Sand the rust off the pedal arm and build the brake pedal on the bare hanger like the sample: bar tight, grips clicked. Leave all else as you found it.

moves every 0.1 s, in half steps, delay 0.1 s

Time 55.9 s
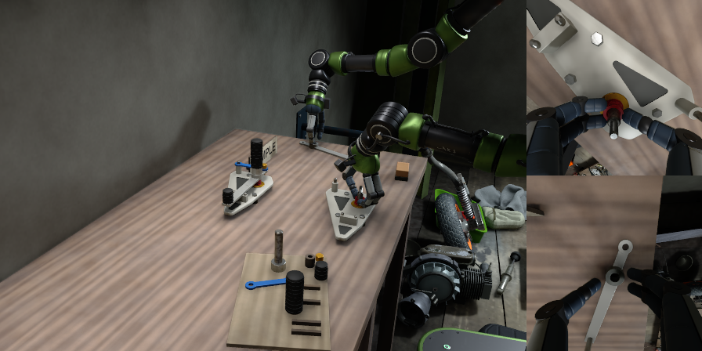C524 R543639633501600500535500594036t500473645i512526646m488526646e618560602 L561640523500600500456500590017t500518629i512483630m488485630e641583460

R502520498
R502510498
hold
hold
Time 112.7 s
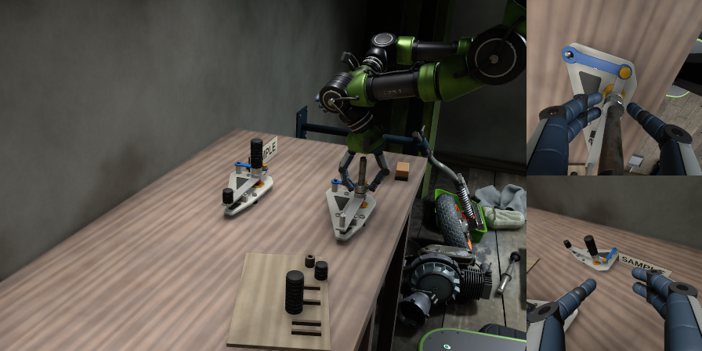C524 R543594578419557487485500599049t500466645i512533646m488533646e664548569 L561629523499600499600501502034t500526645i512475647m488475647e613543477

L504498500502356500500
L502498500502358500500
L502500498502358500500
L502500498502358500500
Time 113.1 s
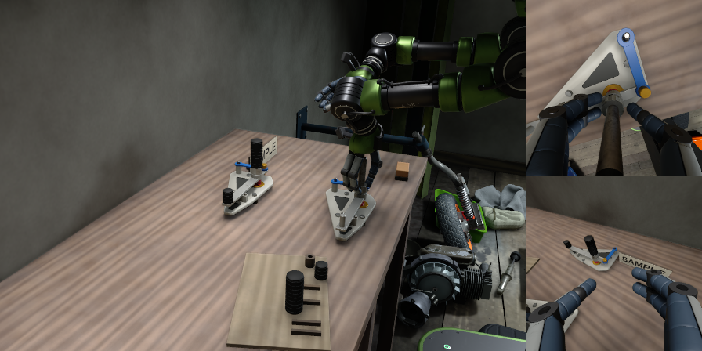C524 R543594578419557487485500599049t500466645i512533646m488533646e664548569 L561629523499600499570501572034t500526645i512475647m488475647e621546471

L502500498502360500500
L502498500502366502500
L500498500502374504500
L500498500500386504500
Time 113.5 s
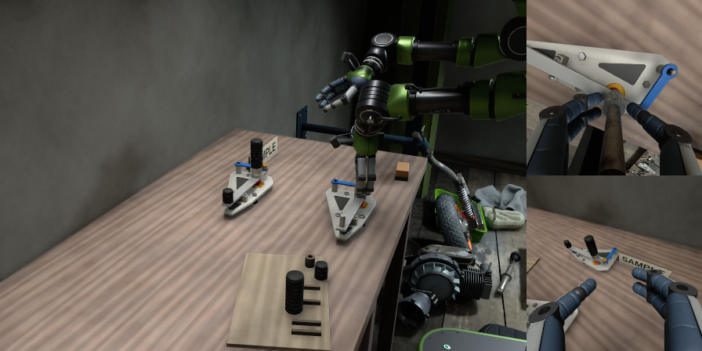C524 R543594578419557487485500599049t500466645i512533646m488533646e664548569 L561629523501600499491501600034t500526645i512475647m488475647e634548464

L500498502502402504500
L500498504502438502500
L500498502502470502500
hold
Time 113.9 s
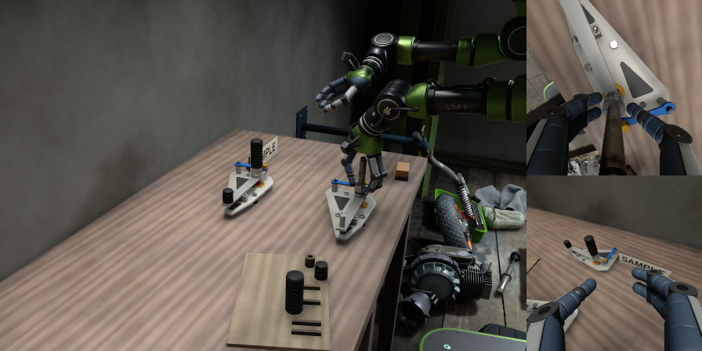C524 R543594578419557487485500599049t500466645i512533646m488533646e664548569 L560628523500600500434500575034t500526645i512475647m488475647e639548461

hold
hold
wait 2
L504500498
hold
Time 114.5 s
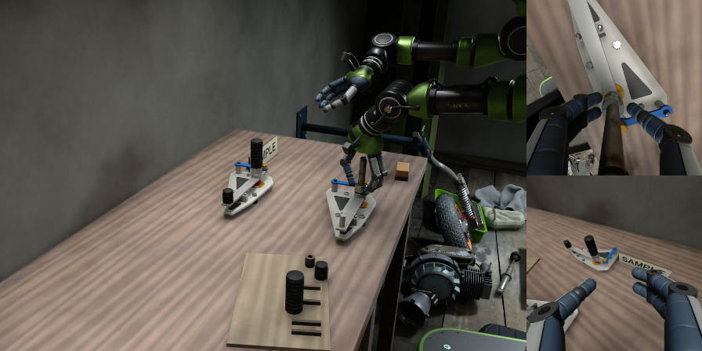C524 R543594578419557487485500599049t500466645i512533646m488533646e664548569 L560628523499600500432500574034t500526645i512475647m488475647e640548461

hold
hold
L502498498500504500500t500495500i500505500m500505500
L502500498500514500500
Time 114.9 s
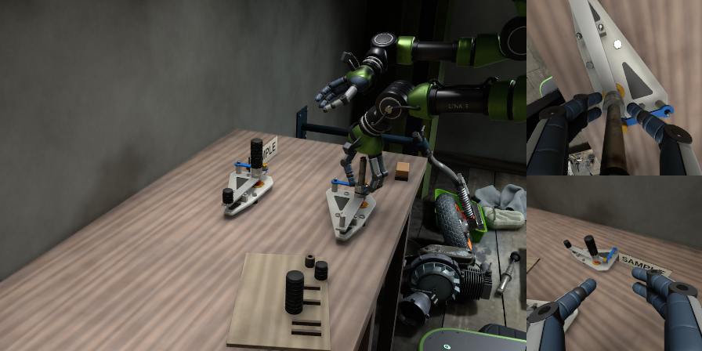C524 R543594578419557487485500599049t500466645i512533646m488533646e664548569 L561629523499600500432500574034t500526645i512475647m488475647e640548461

L502500498498542500500t500495500i500505500m500505500
L502500498498572500500t500498500i500505500m500505500
L504500500500602500500t500501500i500505500m500505500
L504500500502622498500i500505500m500505500
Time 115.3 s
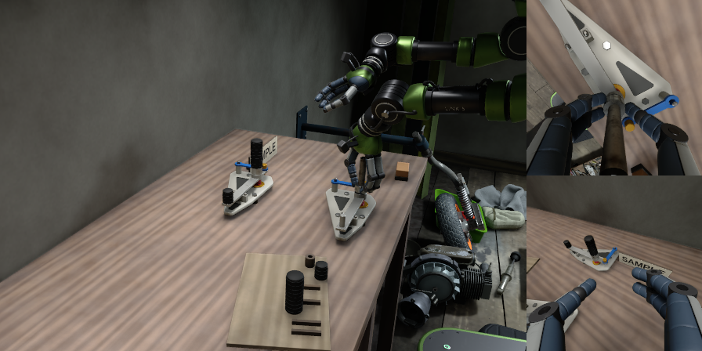C524 R543594578419557487485500599049t500466645i512533646m488533646e664548569 L561629523500600499457501590024t500523646i512481647m488481647e639548461

L502498500502634500500i500501500m500505500
L500496502502640500500t500499500m500505500
L500498502502642500500t500498500i500503499m500501500
L500498502500642498500t500492497i500509497m500505498
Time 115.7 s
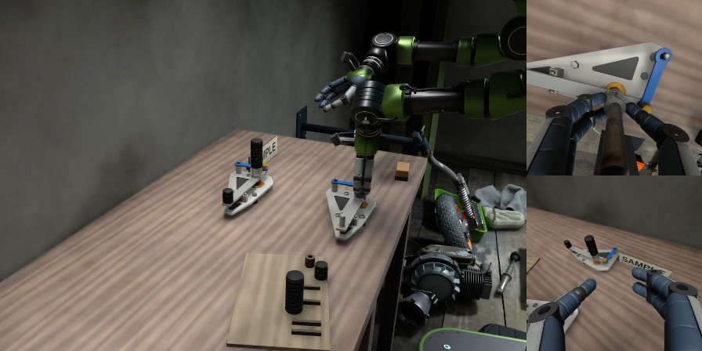C524 R543594578419557487485500599049t500466645i512533646m488533646e664548569 L562629522499600500546501589023t500523646i512479648m488486647e627547468

L498498502500642498500t500486495i500514495m500509496
L500498502498642500500t500485494i500517494m500512495
L500496502498642500500
L502496502498642500500m500512495
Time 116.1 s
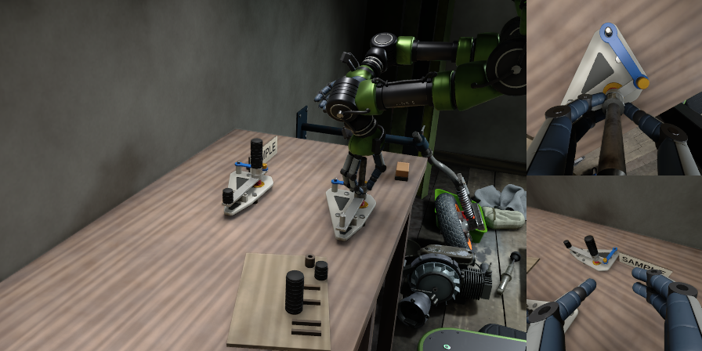C524 R543595578419557487485500599049t500466645i512533646m488533646e664548569 L561629522499600500595501533019t500520644i512480647m488486646e617545474

L502496504498642498500
L504496504498644498500
L504496504498644500500
L506496502498644500500
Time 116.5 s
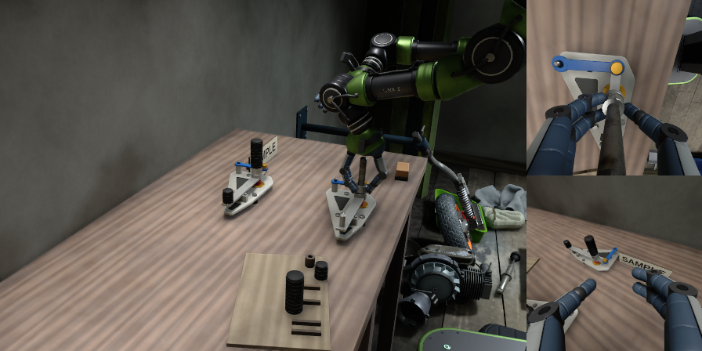C524 R543595578419558487485500599049t500466645i512533646m488533646e664548569 L561629522500600501586501449019t500519644i512481647m488485646e610541482

L506496502498644500500
L506496502498644500500
L508496502498644502500
L508496500498644502500
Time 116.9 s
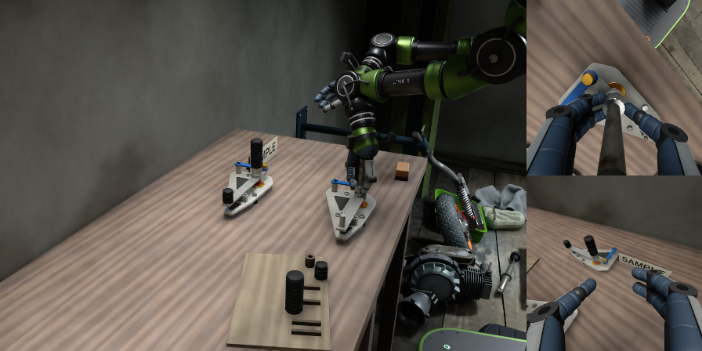C524 R543595578419558487485500599049t500466645i512533646m488533646e664548569 L560629522501600501505501400019t500520644i512481647m488486646e617543483

L508496498498644502500
L508496498498644502500
L508496496500644504500
L506496496500644504500
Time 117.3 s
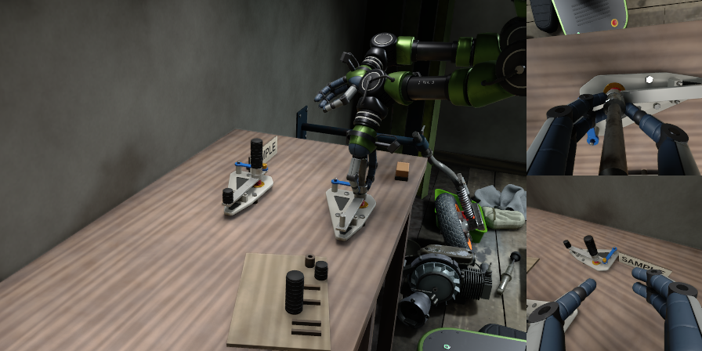C524 R543595579419557487485500599049t500466645i512533646m488533646e664548569 L560629523502600500427501432019t500521645i512482647m488487646e628547474

L506496494500642504500
L504496494500638504500i500513495m500510496
L504496494500628502500
L502496494502616502500
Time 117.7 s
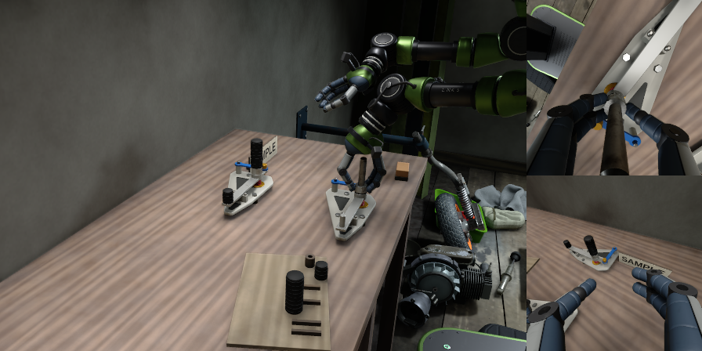C524 R543595579419557487485500599049t500466645i512533646m488533646e664548569 L561629523502600499400502500019t500522645i512483647m488487646e635548466

L500496496502590504500
L500496496502552504500
L498496496502522504500
L498496496
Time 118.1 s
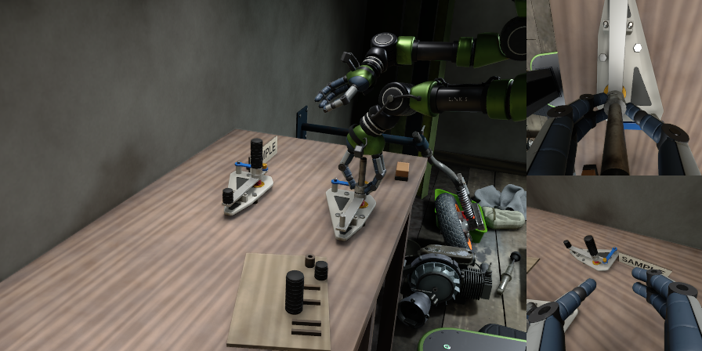C524 R543594579419557487485500599049t500466645i512533646m488533646e664548569 L561629523501600499412501548019t500521645i512483647m488487646e639548461

hold
hold
L500498498500500500500
hold
hold
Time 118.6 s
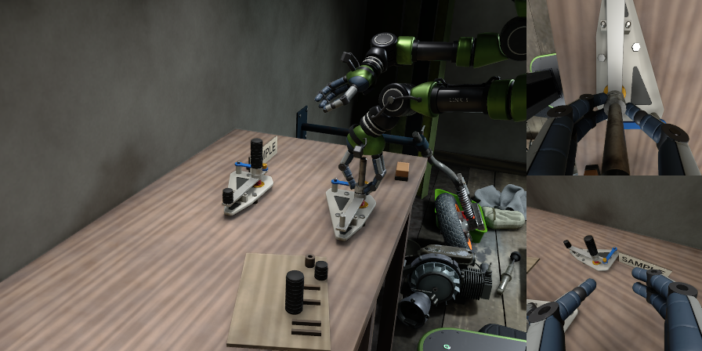C524 R543595579419557487485500599049t500466645i512533646m488533646e664548569 L561629523501600499413501548019t500521645i512483647m488487646e639548461

hold
L502498498500500500500
hold
hold
hold
